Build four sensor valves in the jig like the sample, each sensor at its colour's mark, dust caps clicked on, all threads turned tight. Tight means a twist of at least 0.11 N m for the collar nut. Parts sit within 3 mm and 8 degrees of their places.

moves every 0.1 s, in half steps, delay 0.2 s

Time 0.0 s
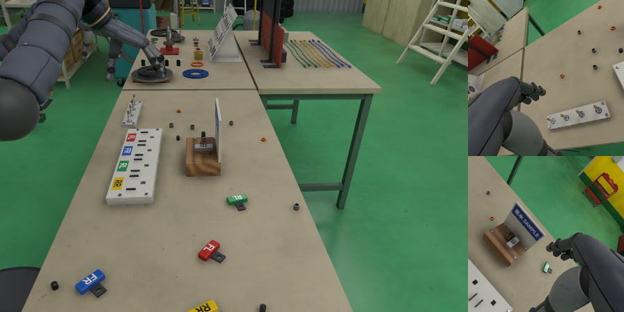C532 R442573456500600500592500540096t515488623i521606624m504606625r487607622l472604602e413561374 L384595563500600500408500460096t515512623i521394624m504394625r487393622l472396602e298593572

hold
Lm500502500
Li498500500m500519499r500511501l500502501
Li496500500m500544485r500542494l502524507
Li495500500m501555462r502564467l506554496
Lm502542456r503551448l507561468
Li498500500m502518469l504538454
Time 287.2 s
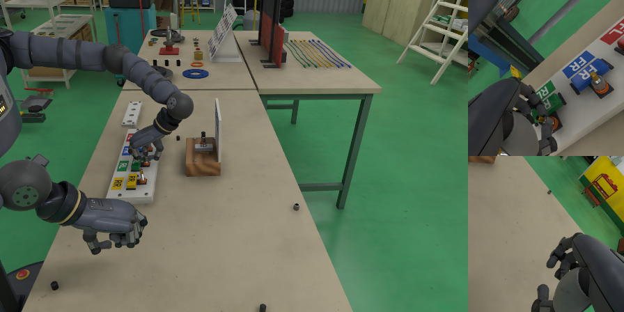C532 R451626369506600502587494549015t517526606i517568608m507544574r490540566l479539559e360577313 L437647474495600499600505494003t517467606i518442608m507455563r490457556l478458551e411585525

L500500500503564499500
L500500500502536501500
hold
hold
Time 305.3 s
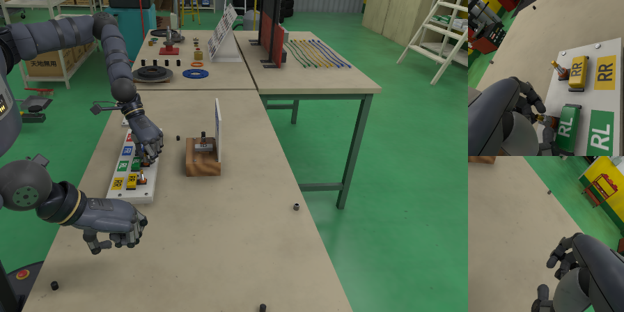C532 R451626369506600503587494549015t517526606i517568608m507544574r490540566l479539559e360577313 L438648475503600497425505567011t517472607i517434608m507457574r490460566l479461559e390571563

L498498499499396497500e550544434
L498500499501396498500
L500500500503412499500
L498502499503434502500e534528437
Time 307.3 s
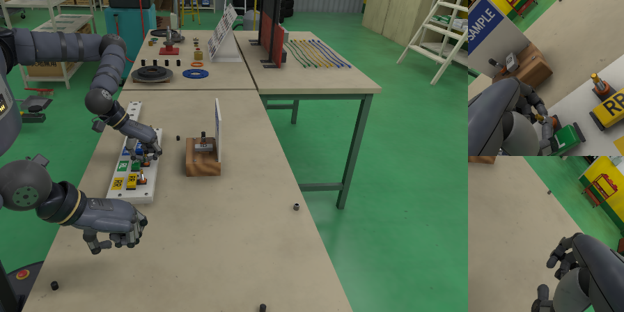C532 R451626369506600503587494549015t517526606i517568608m507544574r490540566l479539559e360576313 L438648476505600501400505502003t518467606i518442607m507457571r490460564l479461558e397583554

L501500498497586501500m500500497l500500498
L501498498497574501500m500500497r500500497l500500498
L501498498497556501500e512422477
L501498498498542499500m500500497r500499497l500499498
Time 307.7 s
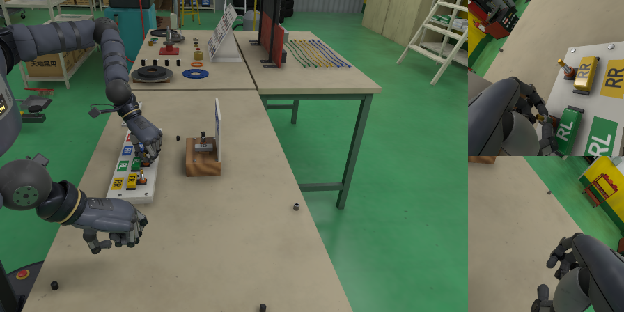C532 R451626369506600502587494549015t517526606i517568608m507544574r490540566l479539559e360577313 L438648475503600498425504566002t518467606i520442607m507457568r490460561l479461555e390571562

L503498499499536497500e508480486
L503498499500534500500e498532511
L500500500500536500500m500499498r499499499l500499499
Re502500501 L500502500500544500500e490588520
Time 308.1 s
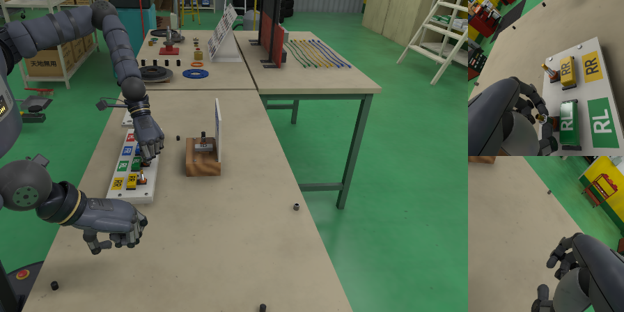C532 R451626369506600503587494549015t517526606i517568608m507544574r490540566l479539559e360577313 L438648475503600496452505588002t518467606i520442608m507456565r490460558l479460552e393560558

L501500498500562500500e497610505
L498500499499576502500r500499499l500499499
L498500499499588502500
L499500497500598500500
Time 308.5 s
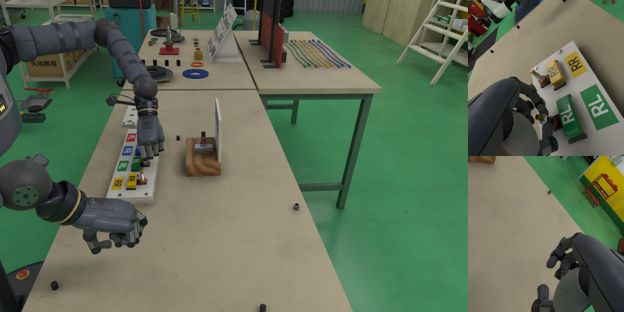C532 R451626369506600502587494549015t517526606i517568608m507544574r490540566l479539559e360577313 L438648475501600495484505599003t518467606i520442608m507455563r490459557l478459551e391577561

L499500497500604500500
L498500499500604500500e555510410
L498502499500604500500
L498502499503604499500e551482398
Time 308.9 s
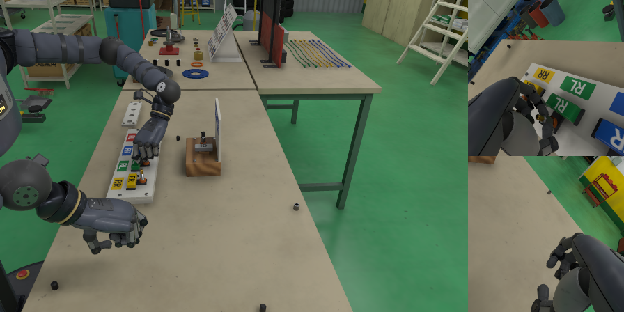C532 R451626369506600502587494549015t517526606i517568608m507544574r490540566l479539559e360577313 L438648474497600495551506586003t518467606i520442608m507455563r490458556l478458551e400587549

L498500499503604499500
L497498501503604499500e531478411
L497500501503606499500
L498500503503604499500
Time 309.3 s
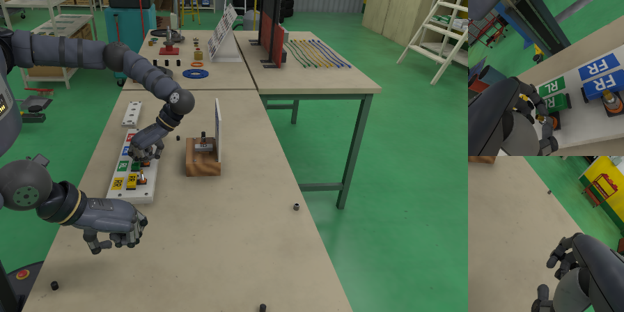C532 R451626369506600502587494549015t517526606i517568608m507544574r490540566l479539559e360577313 L437648474494600498596506527003t518467606i520442608m507455563r490458556l478458551e409586529

L498500503503590499500e506506459
L501500503502570497500
L501500503502542497500
L501500503
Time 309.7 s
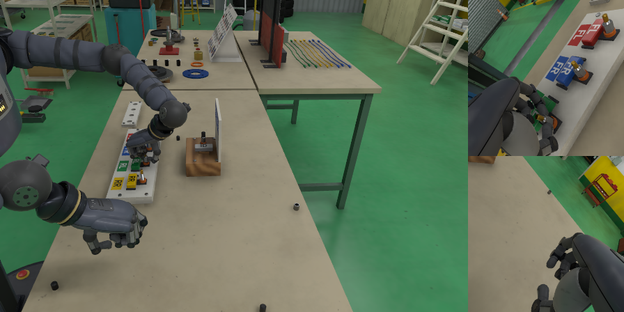C532 R451626369506600503587494549015t517526606i517568608m507544574r490540566l479539559e360576313 L437648474493600502590507457003t518467606i520442608m507455563r490458556l478458551e412584517

hold
hold
Lt501495497i500505497r500499500
L500500500500494500500t500499500i500501500r500499500
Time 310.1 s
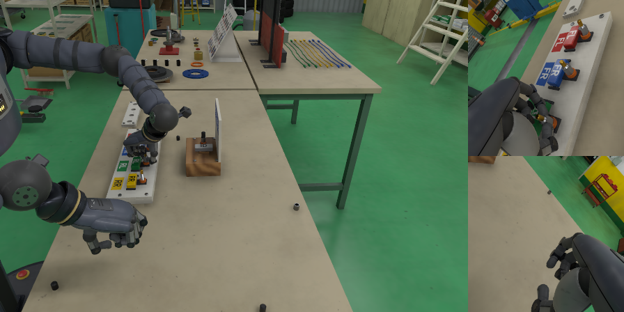C532 R451626369506600503587494549015t517526606i517568608m507544574r490540566l479539559e360576313 L437648475495600503580506441003t518467606i520442608m507455563r490458556l478458551e412584515

L500500500500474500500t500501500i500499500r500501500
L500500500500450500500t500503501i500497500r500501500
L502500501500422500500t500504500i500496500e498496527
L503500502501402498500t500505500i500494500m500500502r500500501l500501501
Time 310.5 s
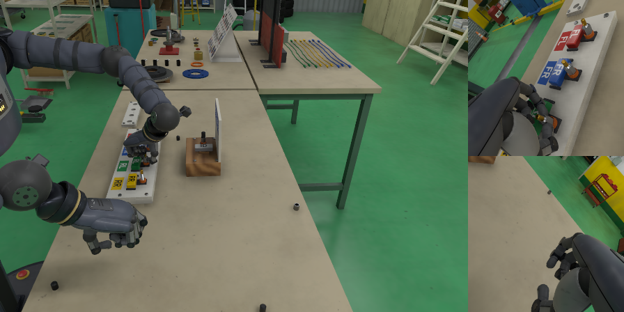C532 R451626369506600503587494549015t517526606i517568608m507544574r490540566l479539559e360576313 L437648474495600503587506452004t518467607i519441608m507455563r490458556l478458551e412586517

L504498500501392498500t500503499i499496500m500501506r500502503l500501503e484502568
L502500501498390499500r500501506l500501503
L502500501498390499500t499500500m499500506r500501504l501501506
L501500503498388499500i499499500m499500506r500500503l501500504
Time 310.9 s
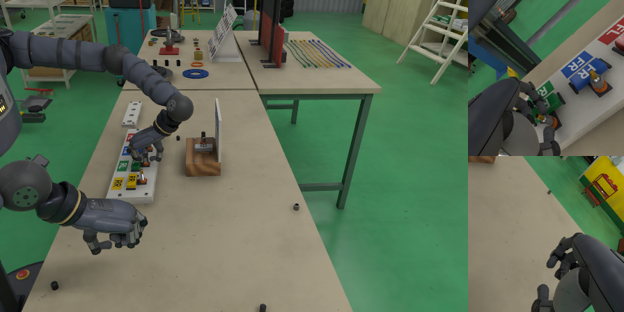C532 R451626369506600503587494549015t517526606i517568608m507544574r490540566l479539559e360577313 L437648474494600501599506511012t518472607i519435608m507456565r490459557l478459552e410585525

L501498503498388499500r500500502l500500503
L501498503498390499500m500500503r500500502l500500502e438498601
L501500503498392499500r500500502
L501498503498394499500r500500502e444472576
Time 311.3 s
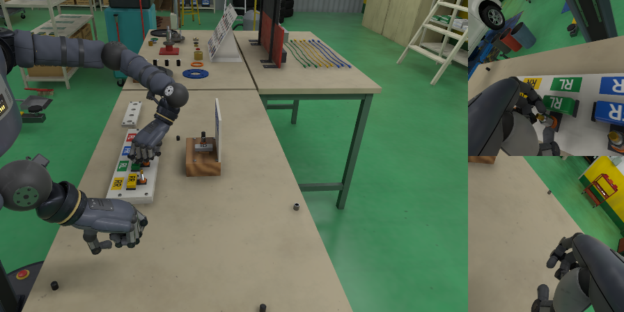C532 R451626369506600503587494549015t517526606i517568608m507544574r490540566l479539559e360576313 L438648474497600497552505585012t517472607i518434608m506457573r490460563l478460557e398588551

L499498502499410497500m500500501r500500502l500500501
L500498500498430496500r500500502
L500500500499440497500l500501501
L497500501498440499500l501501501
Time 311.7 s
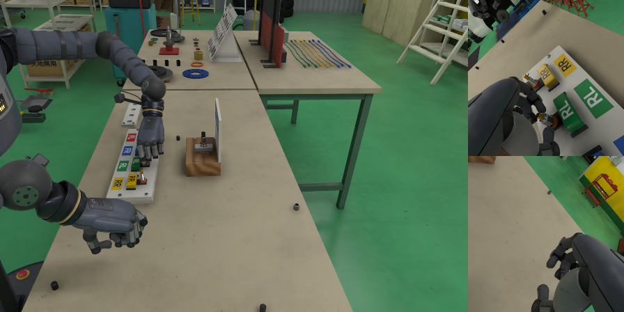C532 R451626369506600503587494549015t517526606i517568608m507544574r490540566l479539559e360576313 L438648475500600496490504599012t517472607i518434608m506457574r490460565l478460558e391583561

L496498500498440499500e488494512
L496498500500442500500e483540513
L500500500500440500500e480578506
L503500502498438499500e482582498
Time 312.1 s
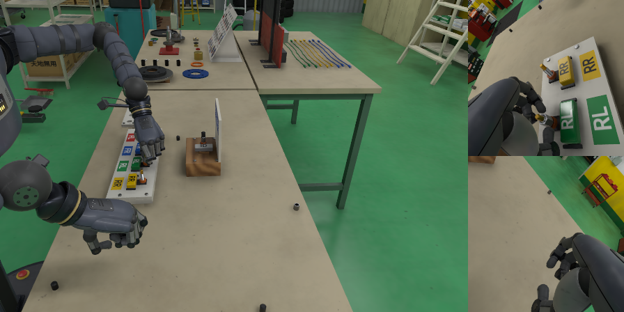C532 R451626369506600503587494549015t517526606i517568608m507544574r490540566l479539559e360577313 L438648475503600496448505586012t517472607i518434608m506457574r490460566l479461560e388578565

L502500504498438499500
L501500503501452498500
L500498500501476498500
hold
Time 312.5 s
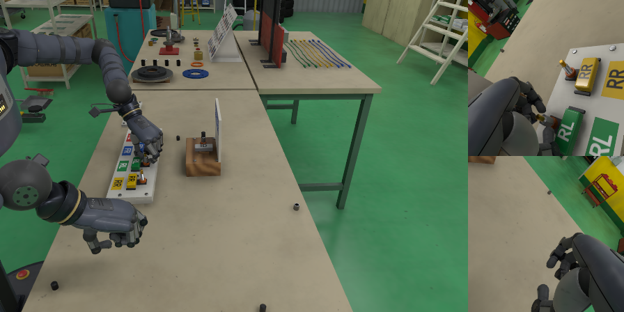C532 R451626369506600502587494549015t517526606i517568608m507544574r490540566l479539559e360577313 L438648475504600496417505555012t517472607i518434608m506457574r490460566l479461560e384593565

hold
L500502500
Lt500495500i500505500
hold
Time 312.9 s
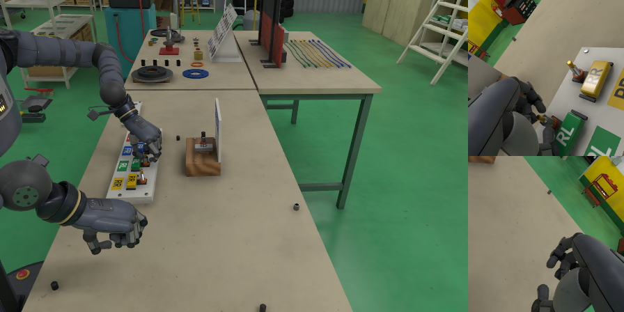C532 R451626369506600503587494549015t517526606i517568608m507544574r490540566l479539559e360577313 L438647475505600497411506546012t517472607i518434608m506457574r490460566l479461560e385595564

Li500505500
Li501506500
L500500500500512500500t500499500
L500500500502536501500t500498500i501506500
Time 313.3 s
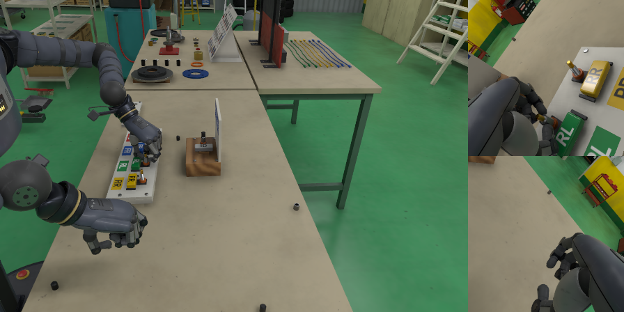C532 R451626369506600503587494549015t517526606i517568608m507544574r490540566l479539559e360577313 L438648475505600497411506546006t517468607i518438608m506457574r490460566l479461560e385595564

L500502500502556501500t500500499i500502499
L500502500499564502500t501496497i501505496m500500497r500499498l500500498e504450509
L500502500499566502500t501492495i501507494r500500497l500500497
L502500501500566500500i501508495m500500497l501500497
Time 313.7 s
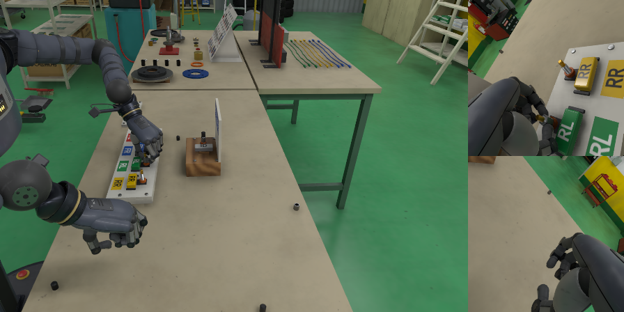C532 R451626369506600503587494549015t517526606i517568608m507544574r490540566l479539559e360577313 L438648475504600497425505566004t517468607i518442609m506457574r490460566l479461560e385591565

L501498498500566500500t501491496i502510495m500500497r500500497l501500497
L501498498499568502500m500500497r500500497e513528482
L501498498497570501500m500500497l500500498
L499500497497582501500m500500497r500500497l500500498
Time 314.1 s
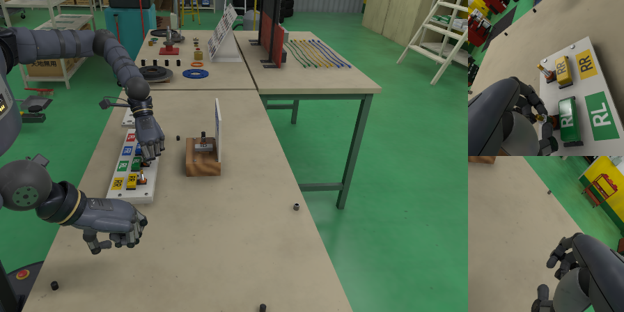C532 R451626369506600503587494549015t517526606i517568608m507544574r490540566l479539559e360576313 L438648475502600496463504593003t518467606i518442608m506456571r490460563l479461557e387584564

L498500496500596500500
L498500496500606500500t500491495m500500497r500499497l500499498
L498500496500610500500
L497500498501612503500m500500497l500499498
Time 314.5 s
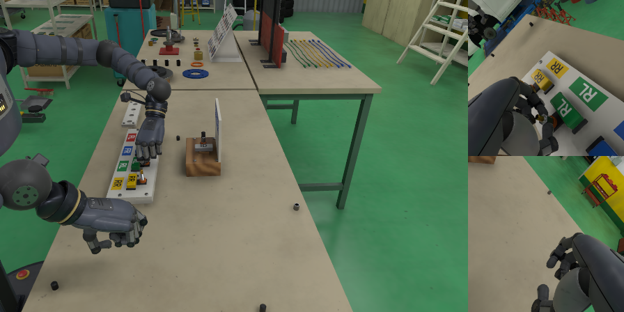C532 R451626369506600502587494549015t517526606i517568608m507544574r490540566l479539559e360576313 L438648475499600495522505597003t518467606i519442608m506456567r491460559l479461554e393592556

L497500498502612501500m500499498r499499498e558482395
L497500498502612501500
L497500501503612499500
L496500502503612499500m500499499r500498499l500499499
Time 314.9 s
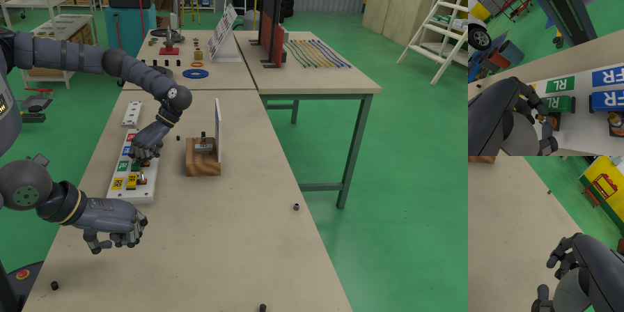C532 R451626369506600502587494549015t517526606i517568608m507544574r490540566l479539559e360576313 L437648474495600497590506542003t518467606i519442608m506456563r490459557l479460552e408591531

L496500502503610499500
L499500502503594499500e513472452
L499500502503574499500e510466469
L501500503503546499500
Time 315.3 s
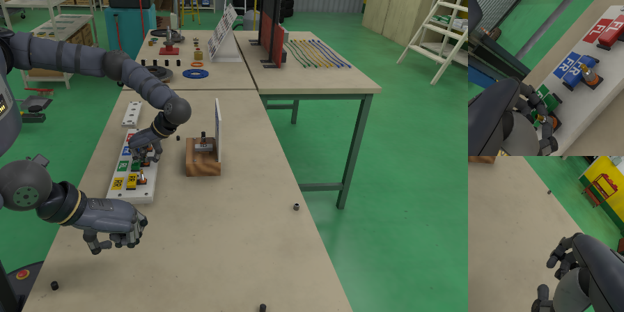C532 R451626369506600502587494549015t517526606i517568608m507544574r490540566l479539559e360576313 L437648474494600501596506473003t518467606i519442608m506455563r490457556l478459551e411589519

hold
hold
Lt500493496i501508495
L499500502500494500500t500497498i500504498
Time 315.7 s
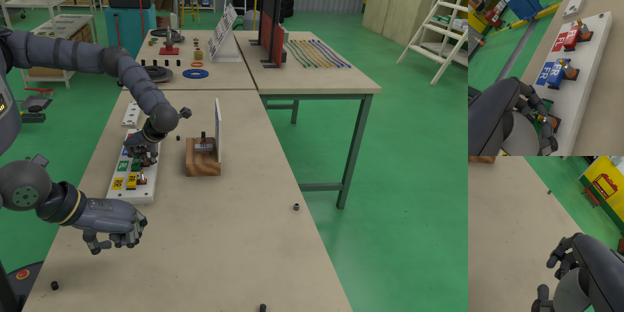C532 R451626369506600503587494549015t517526606i517568608m507544574r490540566l479539559e360576313 L437648475495600504580507441003t518467606i518442608m506455562r490457556l478459551e412584515

L500500500500476500500t500501500i500499500
L500500500500452500500t500502500i500498500e499502513
L502500501501424498500t500504500i500497500e498494527
L502498501501404498500t500505502i500496500e491496549
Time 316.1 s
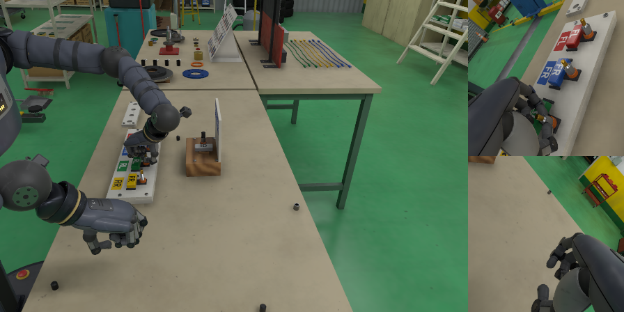C532 R451626369506600503587494549015t517526606i517568608m507544574r490540566l479539559e360576313 L437648475494600504585507447004t518467606i518441608m506455562r490457556l478459551e412585515

L502498501498396499500t500504500i499494500m500501504r500502504l500501503
L502500501498394499500t500501500m500502507e475514583
L502500501498392499500t500500499m500501508r500502507l501502506
L502500501498392499500m500501507l501501503
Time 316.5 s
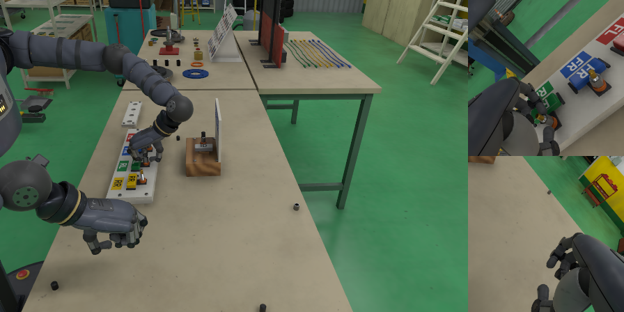C532 R451626369506600503587494549015t517526606i517568608m507544574r490540566l479539559e360577313 L437648474494600501599506508011t518472607i518437608m506455563r490457556l478459551e411585525

L501500503498392499500m500500505
L501498503498392499500i500501499r500500502l500500502
L501498503498392499500r500500502e439490592
L499500502498396499500r500500502
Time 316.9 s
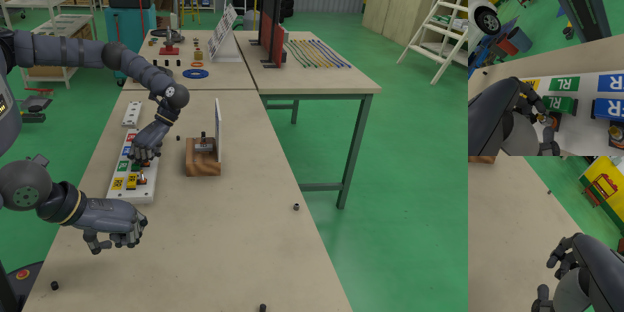C532 R451626369506600503587494549015t517526606i517568608m507544574r490540566l479539559e360576313 L438648474496600497564505577012t518472606i517434608m506457573r490459563l479461556e402588545

L499500502498408499500m500500501r500500502l500500502
L500500500498424499500e468464541
L500498500499432497500
L497498501499436497500
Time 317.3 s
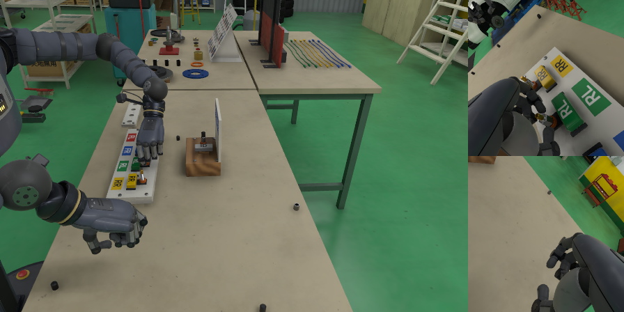C532 R451626369506600503587494549015t517526606i517568608m507544574r490540566l479539559e360576313 L438648475499600496495504600012t518472606i517434608m506457574r490460565l478461558e391585561

L496500500498440499500e483500516
L496500500499442502500e480546514
L499500502500440500500e481566507
L502500504501438498500
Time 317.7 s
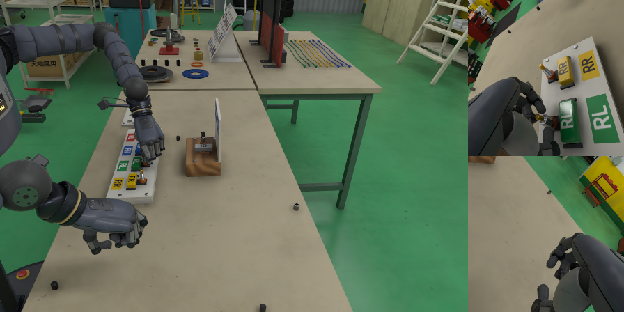C532 R451626369506600503587494549015t517526606i517568608m507544574r490540566l479539559e360576313 L438648475503600496450505586011t518472606i517434608m506457574r490459566l478461559e388579565

L503498502499446497500
L503498499498470499500
L501498498500490500500
L500500500
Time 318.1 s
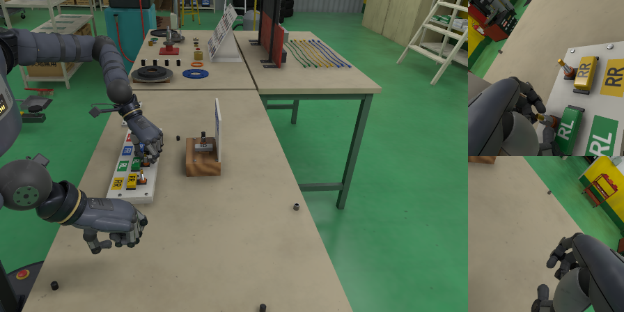C532 R451626369506600502587494549015t517526606i517568608m507544574r490540566l479539559e360577313 L438648475504600497419505558011t518472606i517434608m506457574r490459566l478461559e385590565

hold
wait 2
L497500501
hold
hold
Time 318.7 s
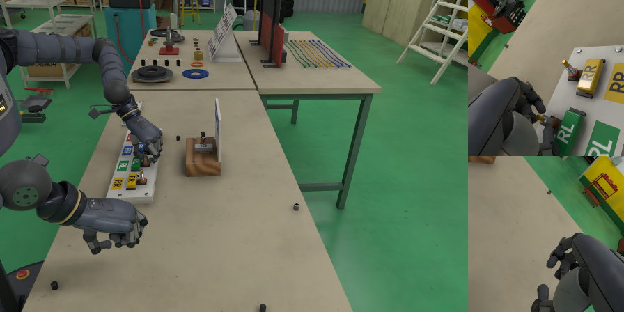C532 R451626369506600503587494549015t517526606i517568608m507544574r490540566l479539559e360576313 L438648475505600497416505555011t518472606i517434608m506457574r490459566l478461559e385591565

Lt500498500i500501500
Lt500495500i501505500
hold
L500500500500504500500i501505500
L500502500500524500500t500498500i500505500
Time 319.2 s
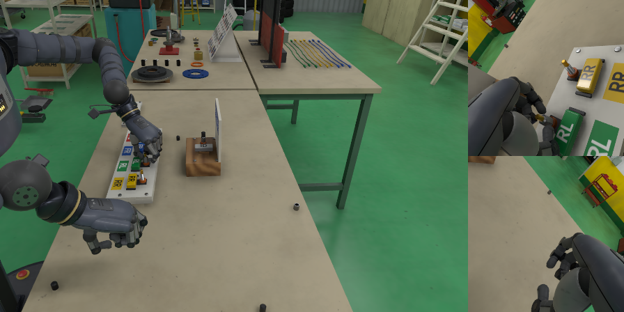C532 R451626369506600503587494549015t517526606i517568608m507544574r490540566l479539559e360576313 L438648475504600497416505555006t518468606i518438608m506457574r490459566l478461559e385591565

L500502500500546500500i500505500
L501500498500558500500t500501499i500501499e511446502
L500500500500562500500t500497497i501504497m500500498r500500498l501500498
L502500501500562500500t501493496i502507496m500500497r500500497
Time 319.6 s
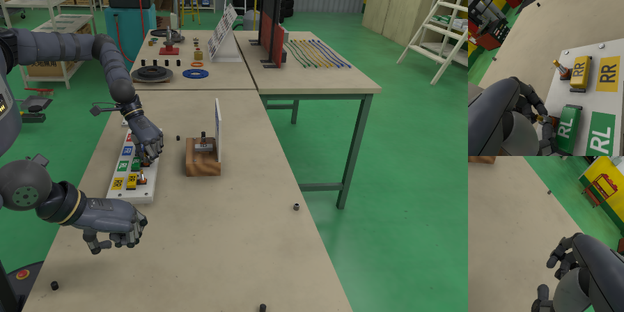C532 R451626369506600502587494549015t517526606i517568608m507544574r490540566l479539559e360577313 L438648475503600496435505576004t518468607i518441608m506457574r490459566l478461559e386585566

L503498499500564500500m500500497l501500497e513504487
L502498497500566500500t500492496i501509496m500500497r500500497e511546481
L499500497497568501500t501491496m500500497r500500497l501500498e510570476
L498500499497576501500i501509496m500500497r500500497l500500498e517568464
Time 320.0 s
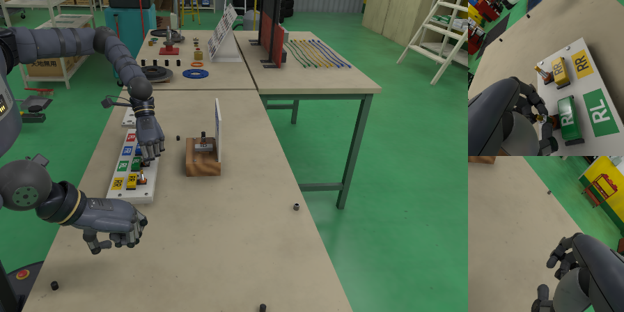C532 R451626369506600503587494549015t517526606i517568608m507544574r490540566l479539559e360577313 L438648475501600496476504597003t518467606i519442607m506457571r490460563l479461556e388584563

L499500497500590500500m500500497r500500497l500500498
L498500496500602500500
L498500496500608500500m500500497r500499497l500499498
L497500498502608501500e564488403
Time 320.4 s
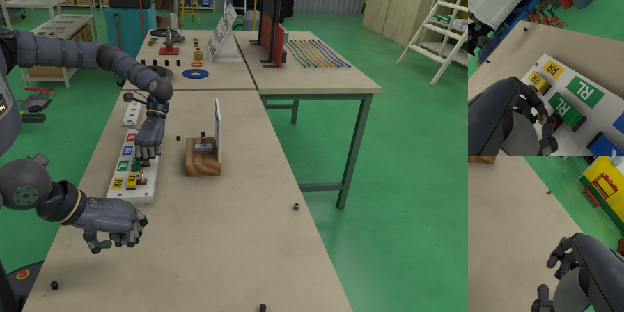C532 R451626369506600502587494549015t517526606i517568608m507544574r490540566l479539559e360576313 L438648475499600495529505595002t518467606i518442608m506457568r490460560l479461554e392594556

L497500498502608501500m500500497l500499498e558474402
L497500498502608501500m500499498r499499498
L496500500503608499500e542474404
L497500501503608499500e534456413
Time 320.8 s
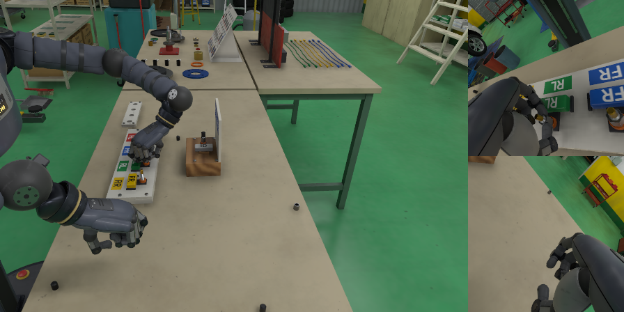C532 R451626369506600502587494549015t517526606i517568608m507544574r490540566l479539559e360576313 L437648474495600496588506546003t518467606i518442608m506457564r490459558l479460552e405592537

L496500502503608499500i502509495m500499499r500498499l500499499
L496500502503600499500
L498500503503582499500
L500500504503556499500
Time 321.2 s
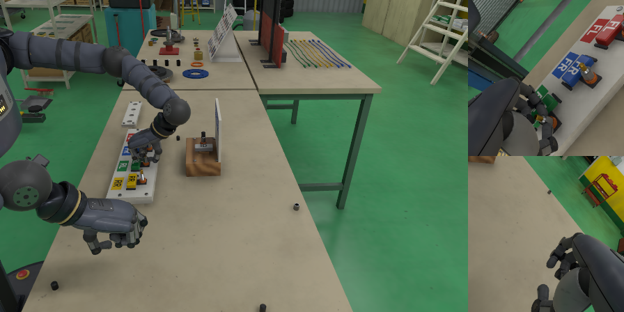C532 R451626369506600503587494549015t517526606i517568608m507544574r490540566l479539559e360577313 L437648474494600501593506463003t518467606i519442608m506455563r490457556l478459551e412585518

hold
L499500502501508498500
L500500500501502498500
hold
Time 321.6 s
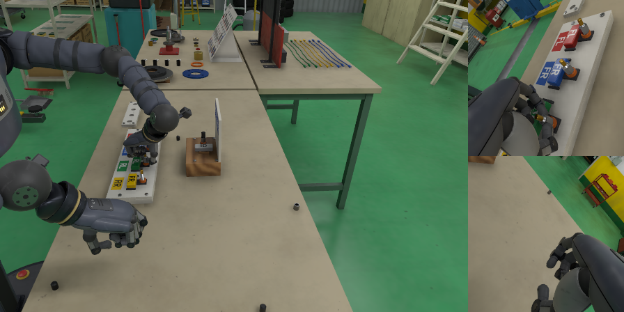C532 R451626369506600503587494549015t517526606i517568608m507544574r490540566l479539559e360577313 L436648475494600503581506441003t518467606i519442608m506455563r490457556l478458551e413584515

Lt500495498i500505498
Lt500499500i500501500
L499500502500488500500t500501500i500499500
L500500500500468500500t500503501i500497500
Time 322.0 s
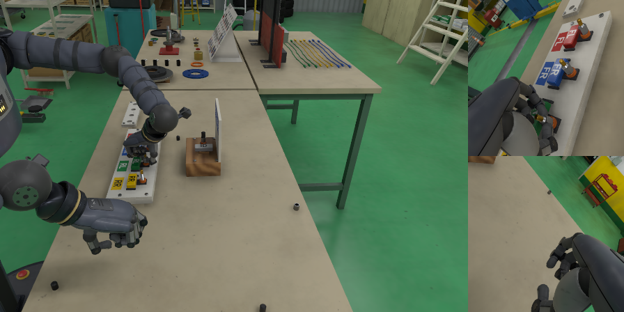C532 R451626369506600503587494549015t517526606i517568608m507544574r490540566l479539559e360577313 L437648475495600504580506441003t518467607i518442608m506455563r490457556l478458551e413584515

L502500501500444500500t500504500i500496499e497504517
L502500501500420500500t500506500i499494500m500501502r500501502l500501501e496492530
L502500501501406498500t500503499m500501506r500502504l500501504
L502500501500400500500i499497500m500502507r500504505l501502506e483508567
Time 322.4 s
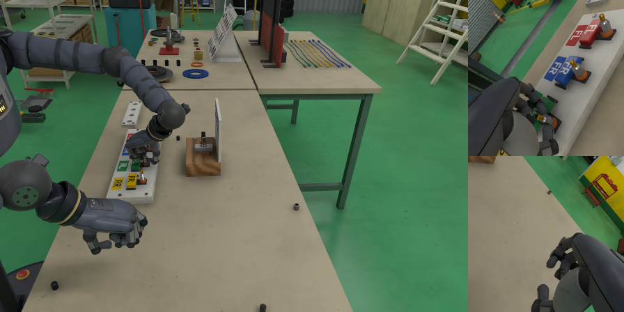C532 R451626369506600503587494549015t517526606i517568608m507544574r490540566l479539559e360577313 L437648474494600502594506467009t517470607i518438608m506455563r490457556l478458551e412585517

L502500501498398499500t500499500m500501507r500502506
L502498501498398499500m500500506r500500504l500500502
L502498501498400499500r500499503l500500502
L502500501498400499500r500500502
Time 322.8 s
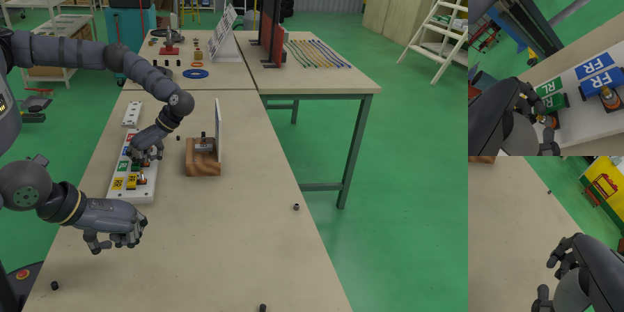C532 R451626369506600503587494549015t517526606i517568608m507544574r490540566l479539559e360576313 L437648474495600499592505539012t517472606i517434608m506457571r490460562l479461556e409586530

L501500503498398499500r500500502l501501503e445504593
L501500503498398499500r500500502
L501498503498402499500e447480575
L499498502498410499500
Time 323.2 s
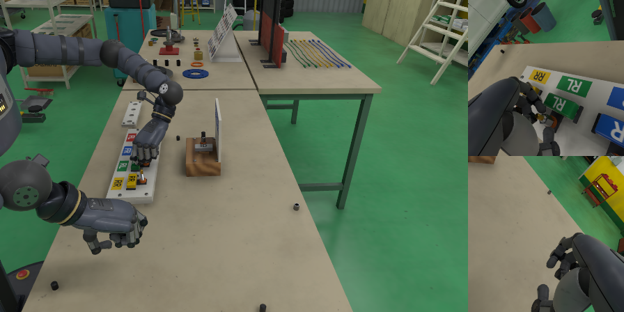C532 R451626369506600503587494549015t517526606i517568608m507544574r490540566l479539559e360576313 L438648474497600496541505591012t518472607i517434608m506456574r490460565l479461559e399588549

L499498502499418497500
L497500501499428497500
L497500501498436499500
L497500501499440502500e487494513
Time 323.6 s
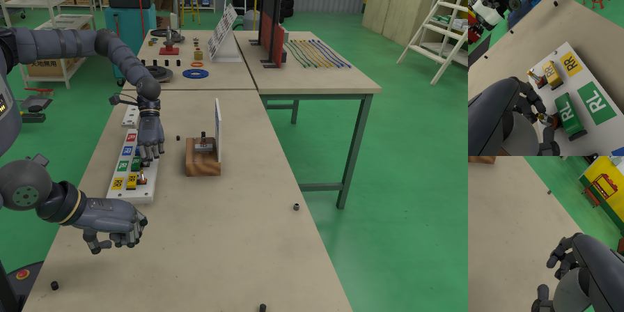C532 R451626369506600503587494549015t517526606i517568608m507544574r490540566l479539559e360576313 L438648475501600496478504597012t518472607i517434608m506456574r490459566l479461560e390583562

L497500498499438502500e481544512
L498500499500430500500e474590508
L501498503501424498500e475608494
L501500505501428498500
